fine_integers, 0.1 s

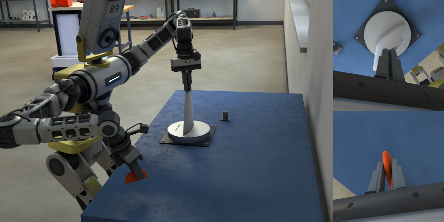R 388 -329 64, 19 33 -92, 88 -48 1, 14. L 375 123 206, 8 -9 -99, -76 -64 0, 3. Base. Camera 958 -1252 681, -42 84 -36, 90 43 -5
38767,-32873,6443,-24967,-14824,-5008,1433,37523,12332,20606,28003,-13019,1672,339,0,0,0

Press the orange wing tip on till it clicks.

38766,-32879,6464,-24966,-14823,-5003,13,37522,12332,20507,28004,-13019,1672,1739,-1,2,1
